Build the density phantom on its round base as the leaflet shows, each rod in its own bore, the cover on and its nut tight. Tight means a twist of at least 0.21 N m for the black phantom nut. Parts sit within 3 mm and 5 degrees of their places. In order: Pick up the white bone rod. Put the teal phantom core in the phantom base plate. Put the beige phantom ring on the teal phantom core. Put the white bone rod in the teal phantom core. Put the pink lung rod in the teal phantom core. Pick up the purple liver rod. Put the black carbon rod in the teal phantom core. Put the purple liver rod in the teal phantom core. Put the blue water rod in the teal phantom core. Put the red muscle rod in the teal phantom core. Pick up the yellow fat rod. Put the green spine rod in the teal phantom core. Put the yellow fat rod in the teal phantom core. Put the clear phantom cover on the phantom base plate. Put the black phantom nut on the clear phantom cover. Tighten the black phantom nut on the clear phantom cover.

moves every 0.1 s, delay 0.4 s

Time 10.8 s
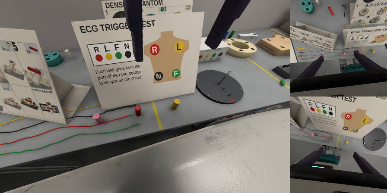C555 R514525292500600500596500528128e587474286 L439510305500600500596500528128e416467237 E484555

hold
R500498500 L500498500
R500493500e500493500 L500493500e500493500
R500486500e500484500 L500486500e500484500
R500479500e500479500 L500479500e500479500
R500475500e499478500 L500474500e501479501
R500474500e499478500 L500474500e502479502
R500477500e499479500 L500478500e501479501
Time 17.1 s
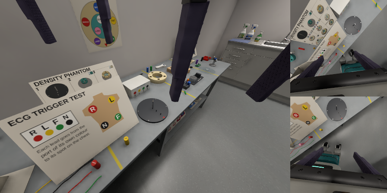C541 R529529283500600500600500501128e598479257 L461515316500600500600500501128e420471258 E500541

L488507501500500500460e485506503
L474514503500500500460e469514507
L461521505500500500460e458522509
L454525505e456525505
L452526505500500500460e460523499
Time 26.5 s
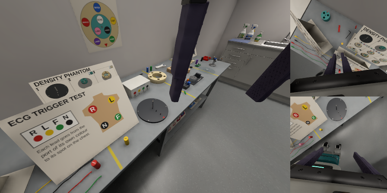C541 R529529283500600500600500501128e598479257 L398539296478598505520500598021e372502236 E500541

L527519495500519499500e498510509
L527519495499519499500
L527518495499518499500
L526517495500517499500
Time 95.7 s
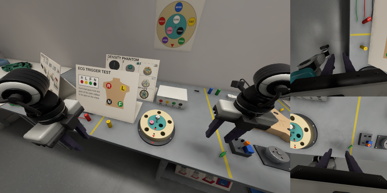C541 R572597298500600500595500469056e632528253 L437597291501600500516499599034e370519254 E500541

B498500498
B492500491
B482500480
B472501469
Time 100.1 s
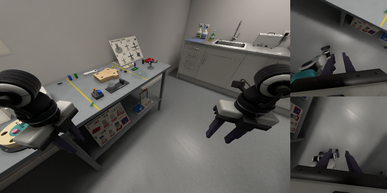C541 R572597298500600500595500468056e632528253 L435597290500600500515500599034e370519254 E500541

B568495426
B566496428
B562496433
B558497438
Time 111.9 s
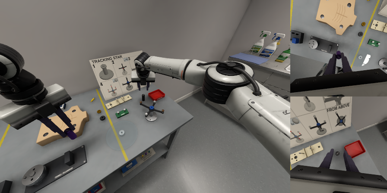C541 R495605388499589546600500503042e547536302 L427587298500600500552500585021e369521251 E500541

hold
hold
hold
R501510498
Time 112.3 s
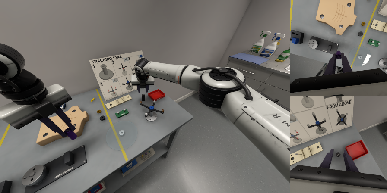C541 R495608389499588547600500503042e546537302 L427587299500600500552500585021e369521251 E500541

R501520497
R501523497
R501518499
R500511500
hold
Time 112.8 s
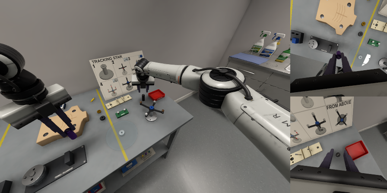C541 R496611389499589547600500503042e547539303 L427587299500600500552500585021e369521251 E500541

R500500500
hold
hold
R500499500500500500467
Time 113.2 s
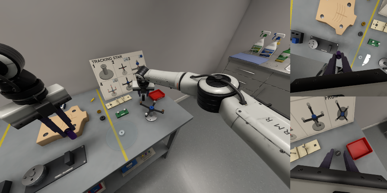C541 R496617388499588547600500503042e546542302 L427587299500600500552500585021e369521251 E500541

hold
R500500500
hold
hold
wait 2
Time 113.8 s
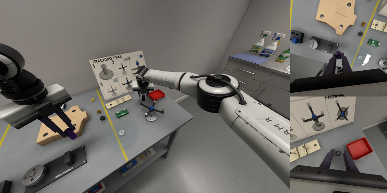C541 R496617388499588547600500503034e546542302 L427587299500600500552500585021e369521251 E500541

hold
R500487500
R500471500
R501456500
R501450499
R506449495
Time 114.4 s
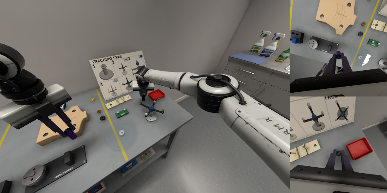C541 R496617388499589547600500503021e547541302 L427587299500600500552500585021e369521251 E500541

R514454489500501500500
R526469479
R536485470500502500500
R542495466499502500500e556480490
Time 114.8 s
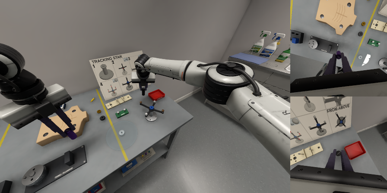C541 R496598388499588547600500503021e551530302 L427587299500600500552500585021e369521251 E500541

R543499465499502500500
R543501465498502500500
R543502465498502500500
R543502465499502500500
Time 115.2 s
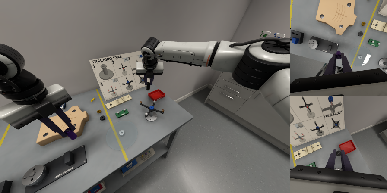C541 R509586378500588548600500501021e572519300 L427587299500600500552500585021e369521251 E500541

R543501464499502499500
R544501465499503499500
R543502465
R543501465499502500500
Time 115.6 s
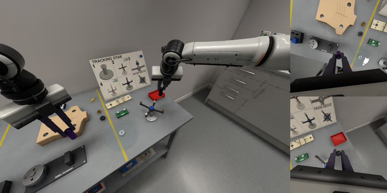C541 R527586363500588548600501498021e594516292 L427587298500600500552500585021e369521251 E500541

R543501465499502500500e539505462
R543501465499502500500e536507459
R543501465499503499500
R543501465
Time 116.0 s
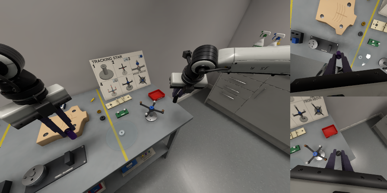C541 R546586348502588548600500496021e613517279 L427587298500600500552500585021e369521251 E500541

R543502465499502500500
R544501465499502500500
R543501465499502499500
R541501466499503499500
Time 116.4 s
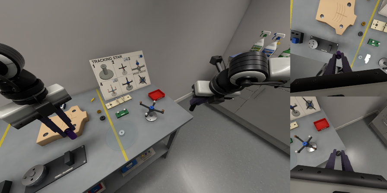C541 R564585333504588547600500492021e628522259 L427587299500600500552500585021e369521251 E500541

R539501469
R531501476499502500500
R521501483
R511501492
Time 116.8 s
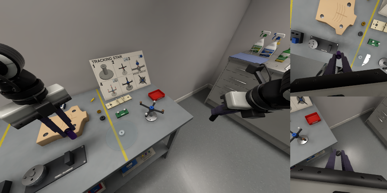C541 R583585318505588547599500490021e637536235 L427587299500600500552500585021e369521251 E500541

hold
hold
hold
R500500499
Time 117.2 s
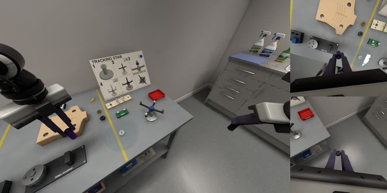C541 R594586308505588547599501487021e637545221 L427587299500600500552500585021e369521251 E500541

B495500506
B486500516
B475499527
R499499499 L499499497 B465499537
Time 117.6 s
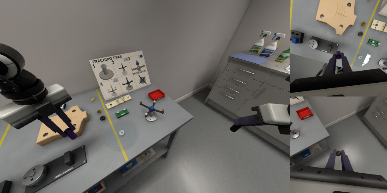C541 R595586308506589546599500487021e637545221 L427587299500600500552500585021e369521251 E500541

B457498547
B450498556
R499499499 L499500499 B443497564
R499499499 B438496569
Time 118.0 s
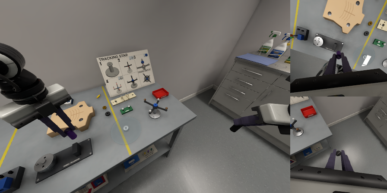C541 R595586308506589546599500487021e637544221 L427587298500600499552501585021e369521251 E500541

B435495573
L501499500500499500500 B433495575
B432495576
R500500500 B433495575
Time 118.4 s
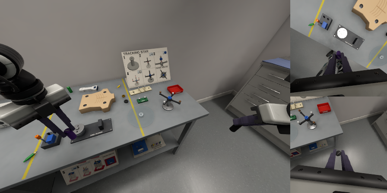C541 R594586308506589546599500487021e638544222 L426587298500600500552500585021e369521251 E500541

L500500499 B436496572
B440496568
B446497562
L501500501 B452497554
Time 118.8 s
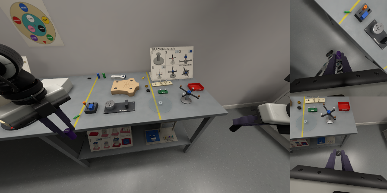C541 R594586309506589546599500487021e638544222 L427587298500600500551500586021e369521251 E500541

B460498545
R501500500 B468499535
B478500525
R501501501 B488500514
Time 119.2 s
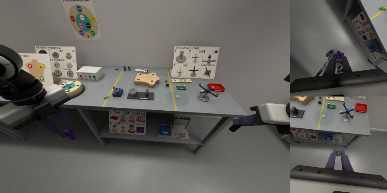C541 R594586309506588546599500487021e638544222 L426587298500600500552500586021e368521251 E500541

R501501501 L501500502
R501501501500500500500
hold
L500500500500501500500
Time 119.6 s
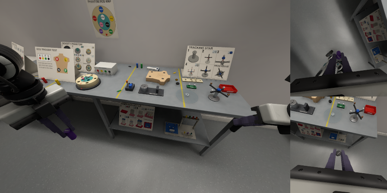C541 R595585309506588546599500487021e638544222 L427587298500600500552500586021e368521251 E500541

hold
L500500500
hold
hold
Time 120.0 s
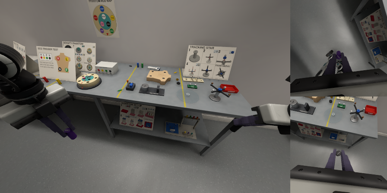C541 R595586308506588546599500487021e637545221 L427587299500600500552500585021e369521251 E500541

B501500502
B503500507
B506500515
B510500524
B514500532
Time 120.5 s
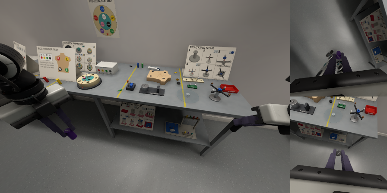C541 R595586308506588547599500487021e637545221 L427587299500600500552500585021e369521251 E500541

R499500501 B517501540
L499500500 B519501548
R499500501 B522501554
B525501560
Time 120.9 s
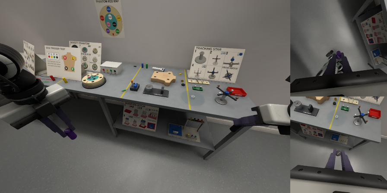C541 R595586308506588547599500487021e637545221 L427587299500600500552500585021e368521251 E500541

B527502566
B529502571
R499499500 B531502575
B532502578
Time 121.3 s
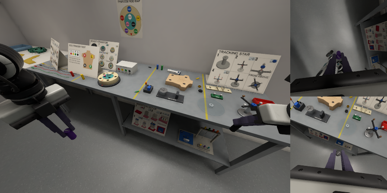C541 R594586309506588546599500487021e637544222 L426587298500600500552500585021e368521251 E500541

B533503580
B534503582
B534503582
B533502582
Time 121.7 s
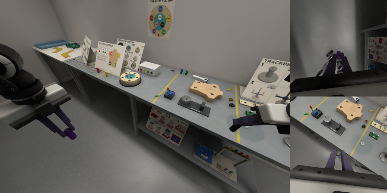C541 R594586309506588546599500487021e637544222 L426587298500600500552500585021e368521251 E500541

L500500499 B532502580
B532502578
B531502575
B529502571
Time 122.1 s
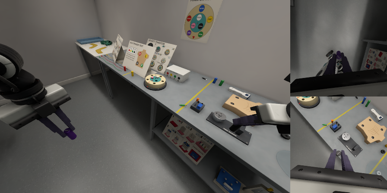C541 R594586309506589546599500487021e637544222 L426587298500600500552500585021e368521251 E500541

B527502566
B525502560
L500500500 B522501554
B519501547
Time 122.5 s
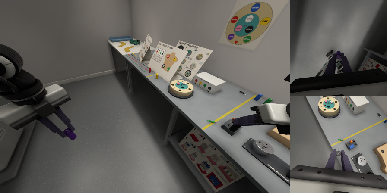C541 R594586309506589546599500487021e637544222 L426587298500600500552500585021e368521250 E500541

B516500540
B513500532
R501500499 B510500524
L501500500 B507500516
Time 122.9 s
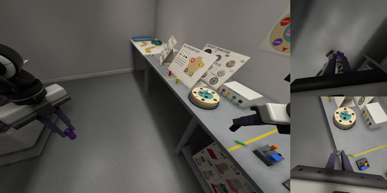C541 R594586309506588546599500487021e638544222 L426587298500600500552500585021e368521251 E500541

L501500501
R500500499
hold
hold
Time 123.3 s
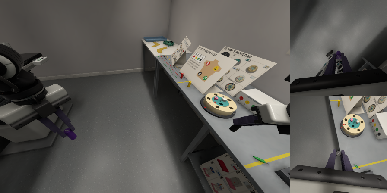C541 R595586308506588546599500487021e638544221 L427587298500600500552500585021e369521251 E500541

hold
hold
B504500496
B511500488
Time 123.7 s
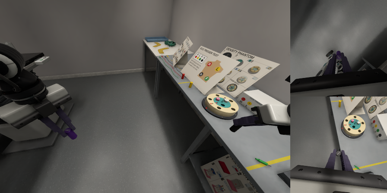C541 R595586308506588547599500487021e637545221 L427587299500600500552500585021e369521251 E500541

B521500478
R501501501 B531499468
L501500502 B541498458
B548498450
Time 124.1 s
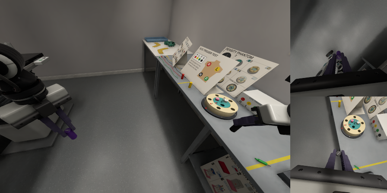C541 R595586308506588547599500487021e638545222 L427587299500600500552500585021e369521252 E500541

B554497444
L500501501 B559497438
R501500500 B564496433
B567496430
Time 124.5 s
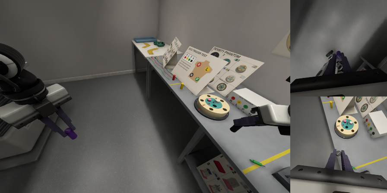C541 R595586308506588547599500487021e637545221 L427587299500600500552500585021e369521252 E500541

B568495429
B568495429
B566496430
B563496433
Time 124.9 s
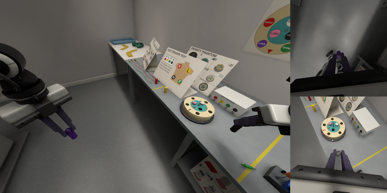C541 R595585308506588547599500487021e638545221 L427587299500600500552500585021e369521252 E500541

B559496438
B554497444
B548498450
B540499458
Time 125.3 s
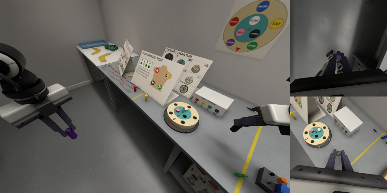C541 R595586308506588546599500487021e638545220 L427587299500600499552501585021e369521251 E500541

B531499467
R500500499 L500499498 B522499476
B513500486
R499499500
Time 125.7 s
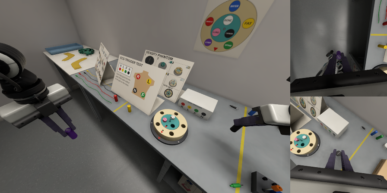C541 R595586308506588546599500487021e637545220 L427587299500600499552501585021e369521251 E500541

hold
R499499499 L499500499
hold
hold
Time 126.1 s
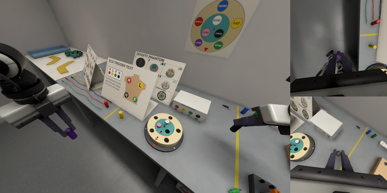C541 R595586308506588546599500487021e637545221 L427587299500600499552501585021e369521251 E500541

hold
hold
R488500506500499500500
R475501513500498500500
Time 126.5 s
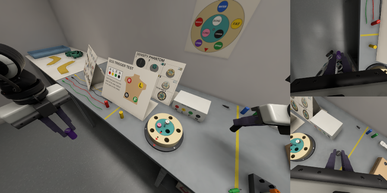C541 R595586308506588546599500487021e637544221 L427587299500600500552500585021e369521251 E500541

R463502520500497500500
R456502523500496500500
R452502523500496500500
R450501520501496501500e481471555
R449501514501496501500e478474550
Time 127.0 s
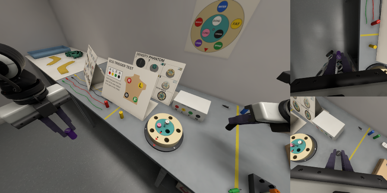C541 R587586312505588546599500489021e637537233 L427587299500600500552500585021e369521251 E500541

R448501507500496501500e473476548
R447502499500495501500e469478544
R447502494500495501500
R447502490500496500500
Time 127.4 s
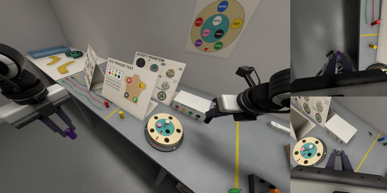C541 R566587321503588547600500495021e629524257 L427587299500600500552500585021e369521251 E500541

R450505489500496500500
R461518491500497501500
R475530494500498501500
R488530497
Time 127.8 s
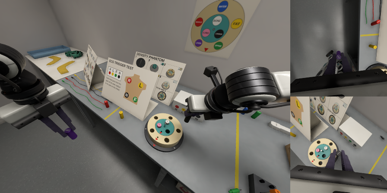C541 R543588320500588547600500501021e614515277 L427587299500600500552500585021e369521251 E500541

R496523499
R500512500
hold
hold
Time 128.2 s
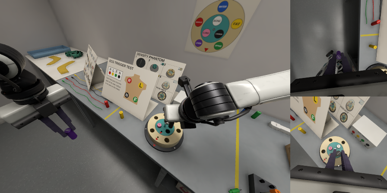C541 R528597317498588547600499504021e602518288 L427587299500600500552500585021e369521251 E500541

hold
R500500500
hold
hold
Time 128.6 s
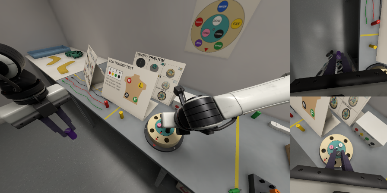C541 R528601317498588547600500505021e601520289 L427587299500600500552500585021e369521251 E500541

R501504500
R501507499
R501508499e500501501
R500507500
R500509500
R500512500
R500516500
